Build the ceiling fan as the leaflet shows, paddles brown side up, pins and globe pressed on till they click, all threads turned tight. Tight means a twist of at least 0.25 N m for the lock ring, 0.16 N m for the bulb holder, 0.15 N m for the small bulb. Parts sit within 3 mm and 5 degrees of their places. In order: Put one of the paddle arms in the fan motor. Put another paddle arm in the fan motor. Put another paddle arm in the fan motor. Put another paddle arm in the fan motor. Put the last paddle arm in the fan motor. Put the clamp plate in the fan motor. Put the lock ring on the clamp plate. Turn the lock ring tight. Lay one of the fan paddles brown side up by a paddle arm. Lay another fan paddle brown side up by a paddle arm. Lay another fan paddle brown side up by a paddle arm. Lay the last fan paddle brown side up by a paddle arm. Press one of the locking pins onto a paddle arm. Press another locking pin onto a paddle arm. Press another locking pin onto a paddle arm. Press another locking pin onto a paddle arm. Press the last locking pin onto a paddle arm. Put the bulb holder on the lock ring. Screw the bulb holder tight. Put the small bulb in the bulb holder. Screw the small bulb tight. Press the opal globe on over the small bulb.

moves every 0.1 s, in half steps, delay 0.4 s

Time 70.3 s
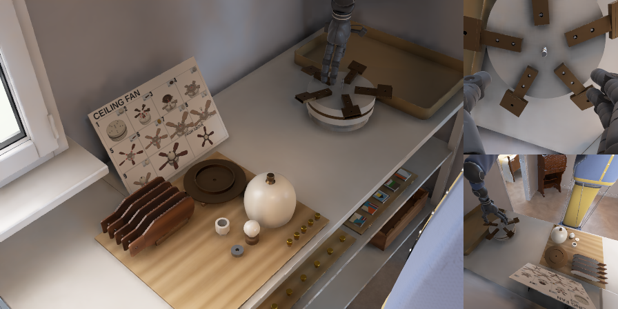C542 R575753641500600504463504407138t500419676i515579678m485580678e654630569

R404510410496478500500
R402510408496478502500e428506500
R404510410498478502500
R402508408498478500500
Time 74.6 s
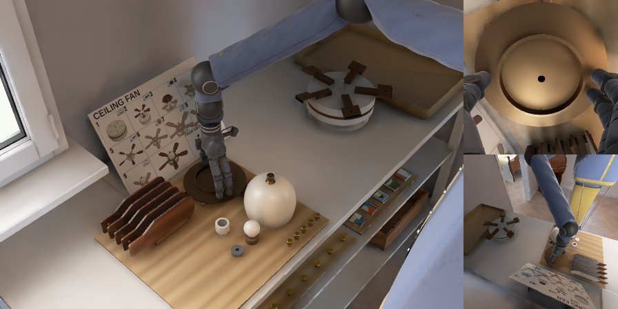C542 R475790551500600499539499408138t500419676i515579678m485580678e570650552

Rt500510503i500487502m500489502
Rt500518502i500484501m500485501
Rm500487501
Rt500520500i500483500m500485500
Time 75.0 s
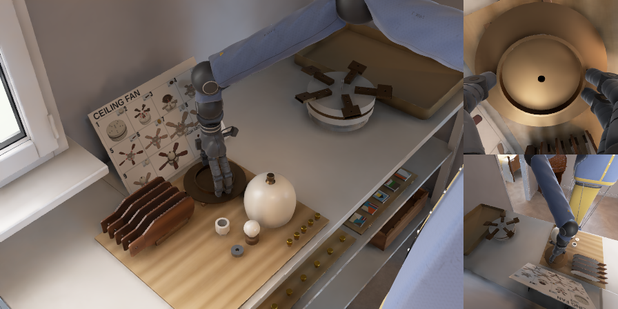C542 R475790551500600499539499408121t500427676i515571678m485571678e570650552

Rt500520501
hold
Ri500484501
R502494498
R502474498t500519501i500485501m500487501
R502448498
R508414505500502500500t500517501i500486501m500488501
R523392514500504500500
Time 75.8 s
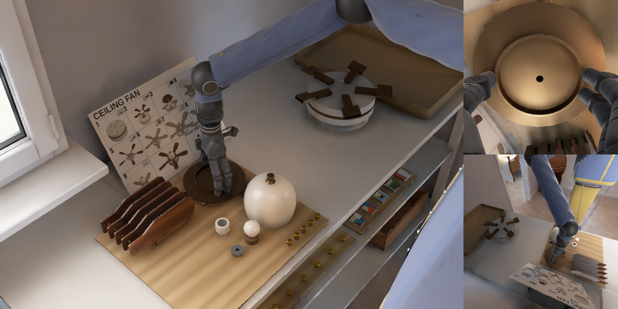C542 R475790551500600499539499408117t500427677i515567678m485567678e570650552

R545390532500508500500i500486501m500488501
R567406550500512498500e569444530
R586436567500516498500e581462531
R595460576498518498500e589480530
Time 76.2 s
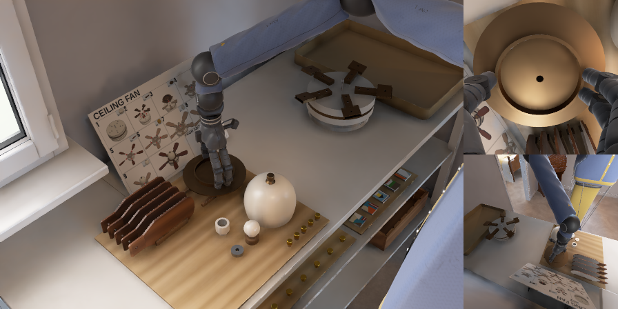C542 R476781551500600499539499408118t500427677i515567678m485567678e573644555

R602476581498518498500e591494528
R602482581500518500500e590498524
R601486579502520500500e590496520
R603488577500520498500e588502516
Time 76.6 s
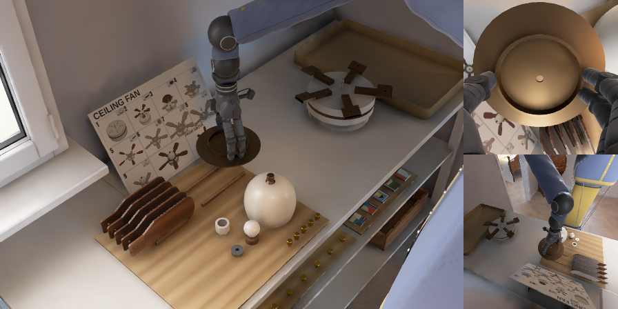C542 R490761562500600499531500405118t500427677i515567678m485567678e590631562

R601482579500518500500e585502513
R601484579500518500500e581502509
R601486579502520500500e577498505
R601488579502520498500e568500502
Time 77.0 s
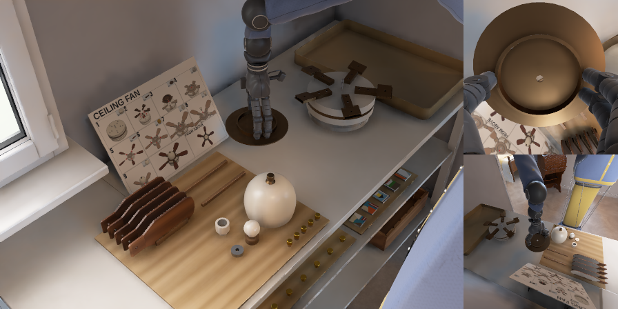C542 R509758578499600499519499402118t500427677i515567678m485567678e612629568

R601484579500518498500e564502500
R599484578500518500500e564506500
R601484579502520500500e560506499
R603486581502520500500e554502495
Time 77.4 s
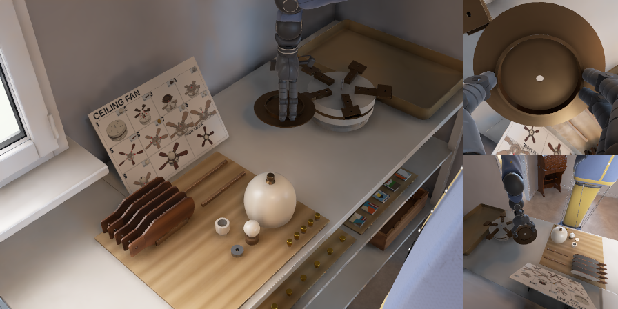C542 R535756599499600499502499400118t500427677i515567678m485567678e632628570

R601486579502518500500
R601484577502518498500
R590492568500516498500
R573504556502514498500
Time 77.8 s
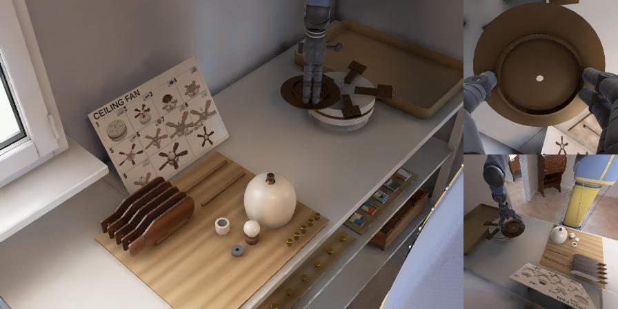C542 R557754617499600498488498401118t500427677i515567678m485567678e648628570

R543518534502510500500e498516502
R517526513e484516503
R504516500
hold
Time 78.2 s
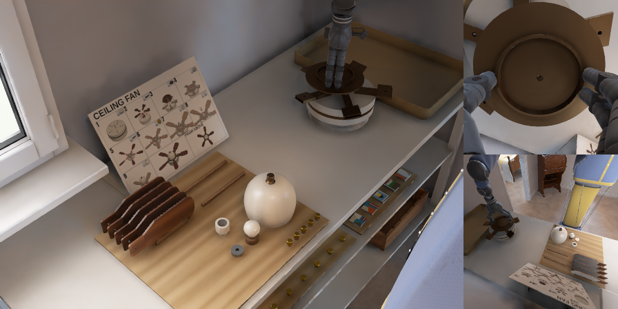C542 R579753634499600498474498403118t500427677i515567678m485567678e658629569

R500492496
R500494496
hold
hold
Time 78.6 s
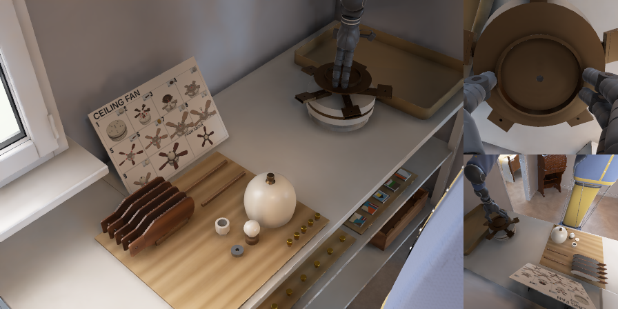C542 R585758640499600498470498405118t500427677i515567678m485567678e659631569

R498494496
hold
hold
hold
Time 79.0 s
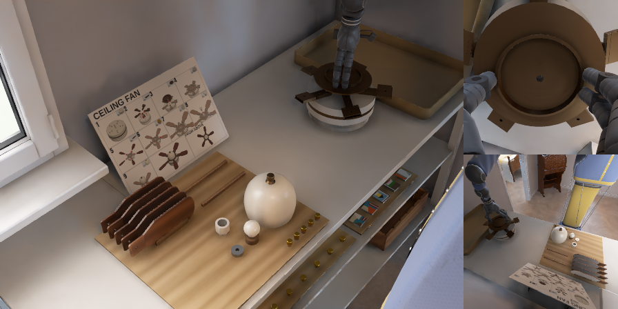C542 R585758640499600499470499405118t500427677i515567678m485567678e660631569

R502496496500500498500
R504498496
R502500498500500498500
R502502498
R500502496
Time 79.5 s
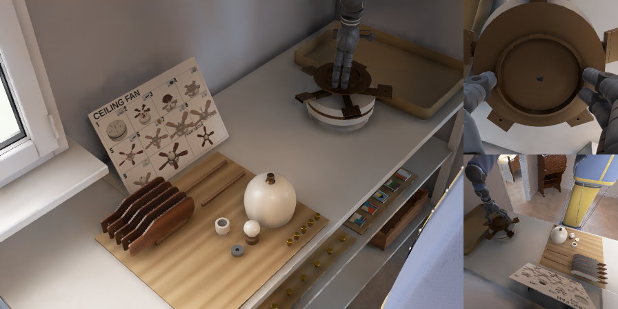C542 R585758640499600499470499405118t500427677i515567678m485567678e659631569

R500500496
hold
hold
hold
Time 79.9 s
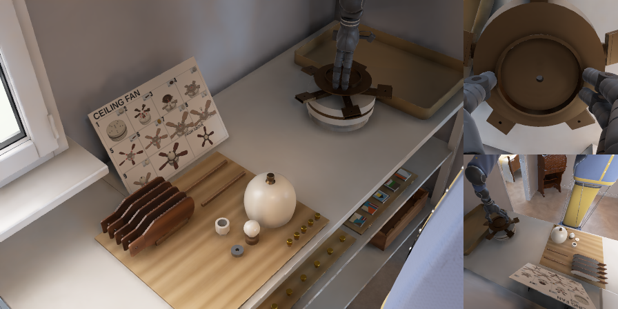C542 R585759640500600499470499405118t500427677i515567678m485567678e658632569

hold
hold
R502494496
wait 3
R502506496
R502516498
R500520498
R500518496
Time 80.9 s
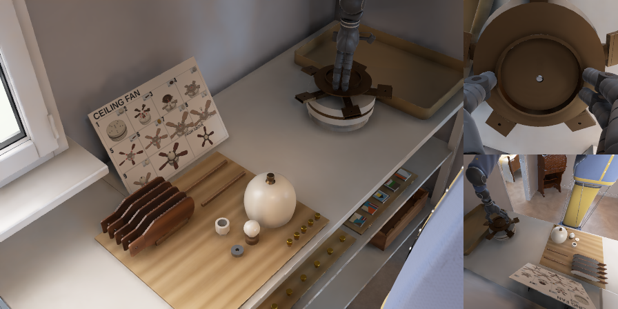C542 R585760640500600499470499405118t500427677i515567678m485567678e658632569

R500510496
R500504496
R500498496
hold
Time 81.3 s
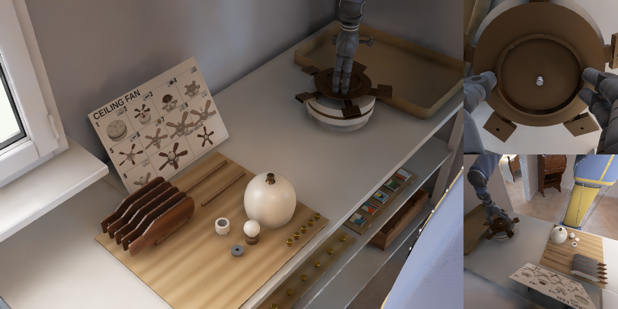C542 R585764640500600498470499405118t500427677i515567678m485567678e657634569

hold
R500496496t500508501i500494500m500495500
Rt500500501i500500501m500500501
Rt500499500i500502500m500502500
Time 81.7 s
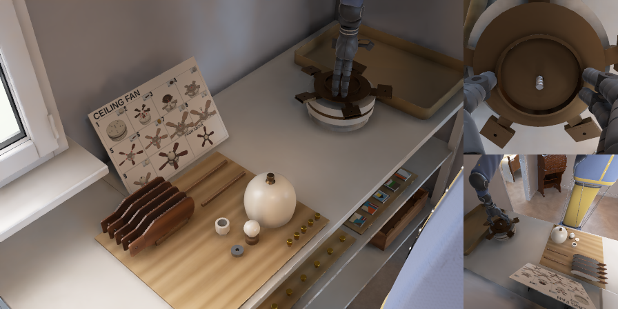C542 R585766640500600499470499405118t500427677i515567678m485567678e657636569

Rt500498500i500503500m500503500
Rt500497500i500503500m500503500
Rt500494500i500507500m500507500
Rt500497500
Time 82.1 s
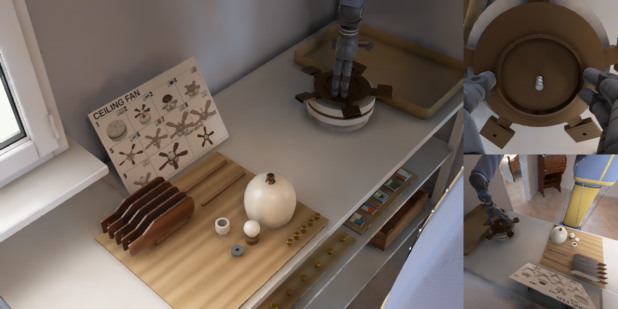C542 R585766640500600499470499405120t500425677i515568678m485568679e657636569

Ri500505500
Rt500502500
hold
R502484498
R500462498
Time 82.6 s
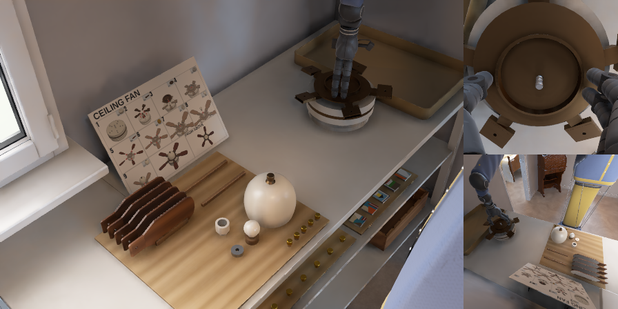C542 R585766640500600499470499405132t500420677i515574678m485575679e657636569

R490444481502496500500t500509500i500492500m500493500
R474434452500490500500t500512500i500489500m500490500e512468497
R457444423500482500500t500511500i500489500m500490500
R443466399500474500500t500507500i500489500m500490500
R434486385498470498500t500504500i500489500m500490500
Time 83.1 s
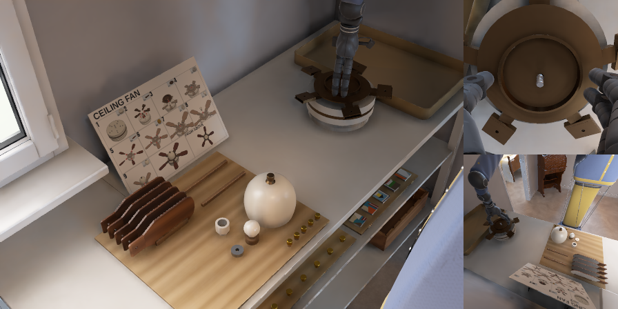C542 R585763640500600499470499405132t500422677i515577678m485576679e658634569

R429492382498470498500t500504500i500489500m500489500e476494504
R430492384498470500500t500506500i500489500m500489500e474492504
R434492383498472500500t500508500i500488500m500489500e468490503
R436492383498472500500t500509500i500488500m500489500e460492503
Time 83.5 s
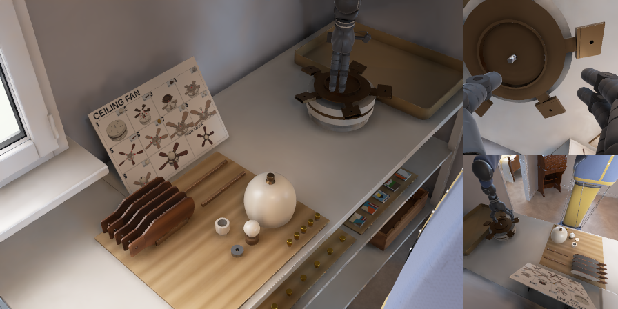C542 R577753625500600500483500401108t500434677i515564678m485565679e662628568

R432488384498470500500t500509500i500488500m500488500
R432486384498470500500t500508500i500488500m500488500
R431492382498470500500t500511500i500489500m500488500e440496505
R432492384496470500500t500511500i500495500m500494500e434494504
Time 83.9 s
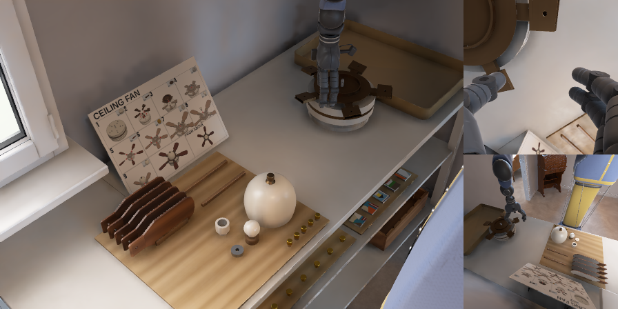C542 R562752600501600500505500400089t500440677i515551678m485552679e657625569

R432490384496470500500t500512500i500496500m500495500e430496502
R432490384498472500500t500503500e422494499
R432488384500472500500t500504499i500494499m500494499
R432488384498470500500t500504500i500499500m500499500
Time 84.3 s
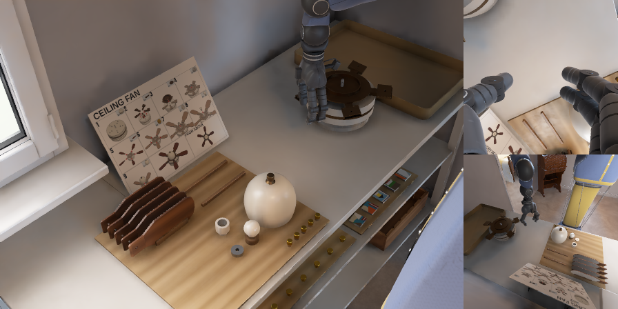C542 R547750575501600500528500404064t500451677i515537678m485538679e646623570

R434490383498470500500t500506499i500497499m500496499e409498490
R434490383498470500500t500512498i500493498m500493498e402494484
R434490383498472500500t500502500i500500499m500499500e404496482
R434492385498472500500i500503501m500503501e397498475
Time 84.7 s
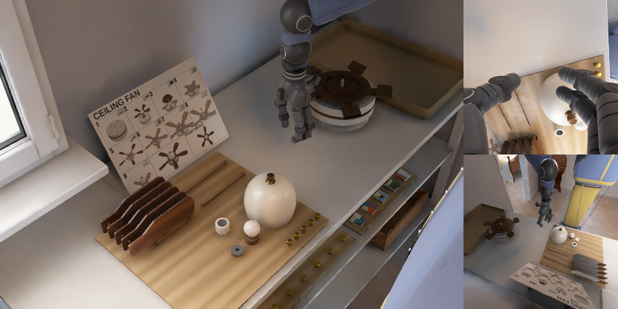C542 R532748550501600500548499412050t500460677i515533678m485533679e628621569

R434494385498470502500m500505501e399500471
R432502384498470502500e395508465
R434518387500472500500e394518463
R441540397500474500500e396532459
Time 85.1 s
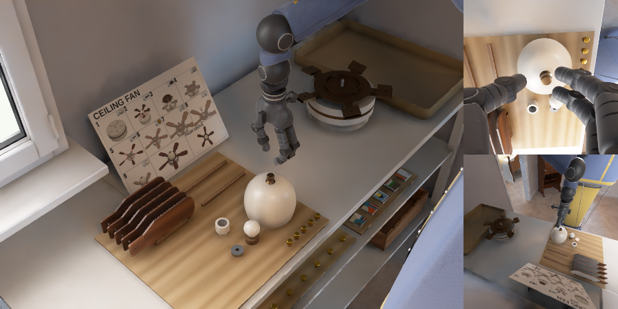C542 R517747524501600500567499425035t500470675i515527677m485527677e606619566

R452558416500478500500e414544463
R464572437498484502500e435556470
R474584454498490502500e454564480
R483590469500494502500e465566485
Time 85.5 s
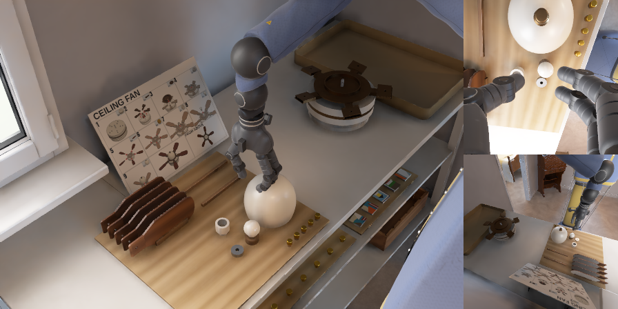C542 R502748500501600500581499442044t500466676i515532678m485532678e581620557

R492594483500496502500
R497584490
R500562496
R500534498
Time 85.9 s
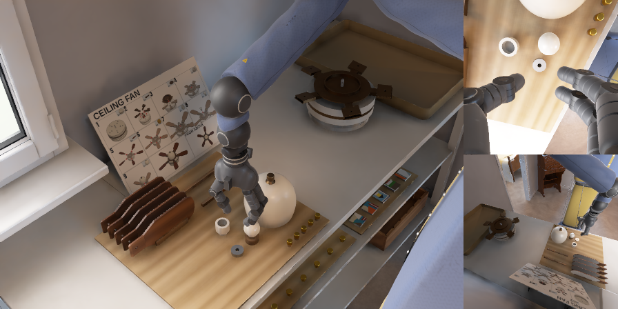C542 R493764485502600499588498453044t500466676i515532678m485532678e564631549

hold
R500500498
hold
hold
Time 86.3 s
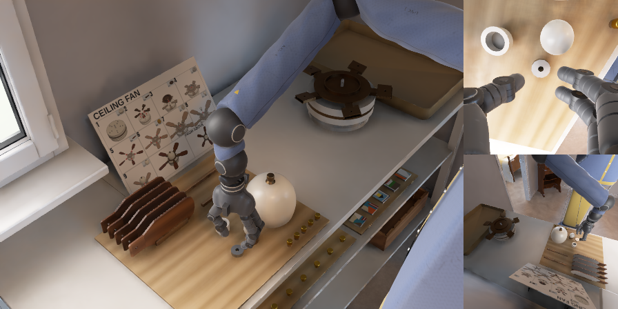C542 R492782483502600499589498455044t500466677i515532678m485532678e560644547

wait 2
R502498498
R502500498
hold
R500498498
hold
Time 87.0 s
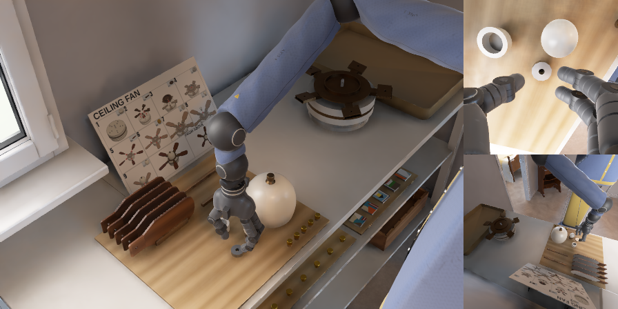C542 R492784483501600499589499455044t500466677i515532678m485532678e560645547

R500500498
R500514498
R500528496500498498500
R500534496
R500532498
